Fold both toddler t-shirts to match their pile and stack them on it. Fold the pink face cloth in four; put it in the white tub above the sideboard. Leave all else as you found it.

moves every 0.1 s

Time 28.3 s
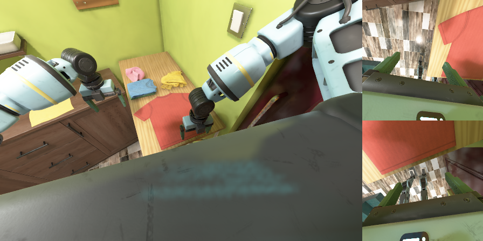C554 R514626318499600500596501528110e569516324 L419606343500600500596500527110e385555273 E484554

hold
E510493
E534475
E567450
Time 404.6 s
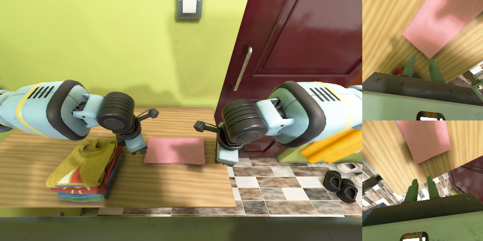C548 R530602297500599514521486597029e607537286 L463604306500599513547512412037e387541284 E500548

R512496496499500500500 L501500502499494500500
R516494495 L501500502499492499500
R517494495498501500500 L501501502499491498500
R519493494 L500501503498489498500
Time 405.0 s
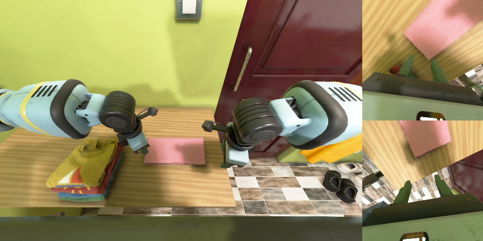C548 R536600295500599512522488597060e613537282 L463605307500599512556510418044e388541284 E500548

R520493493499501500500 L500502503498488499500
R522493492498501500500 L501503504498488499500
R524492492498501500500 L502503503498488498500
R525491492498501500500 L502503503498487497500
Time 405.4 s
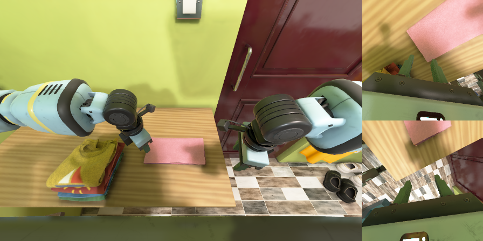C548 R546596292500599510523490597060e622536273 L463606309501600509571506429044e388542285 E500548

R525492491498501500500 L501503503498487498500
R526492490498501500500 L501504504498486498500
R528492490498501500500 L501505504498485498500
R528492489 L501505503498485498500e499501500
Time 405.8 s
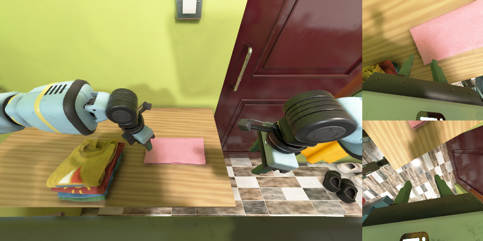C548 R558593288499600508525493597060e632537261 L464607310503600506584501446044e389544285 E500548

R528492489498500500500 L501505503498485498500
R528492489 L501505503497485497500
R528492488498501500500 L501505502497486497500
R528492488 L500506502498487498500
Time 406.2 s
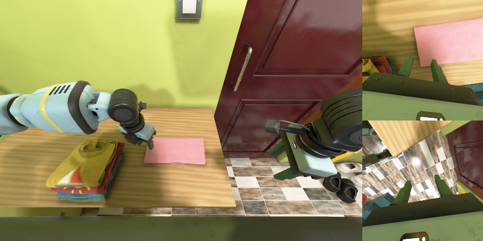C548 R570589283499600505525495597060e640538246 L464610311506600503594496466044e388545285 E500548

R528493488498500500500 L501507503498488499500
R527493488 L501507503498488499500
R526493489499501500500 L501508502498489498500
R525494489498501500500 L500509502499490498500
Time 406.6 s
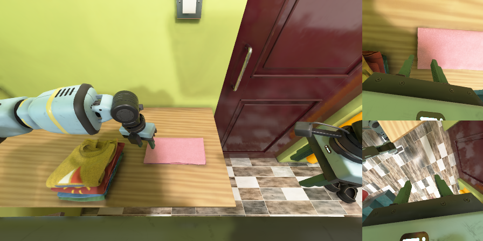C548 R582586278499600504526497597060e644541230 L465613313507600501598493483044e389548285 E500548

R524495489 L500509502499490499500
R523495489499500499500 L500509501498490499500
R522495490 L501511500498491499500
R520495491499500500500 L500512500499495499500e500503500
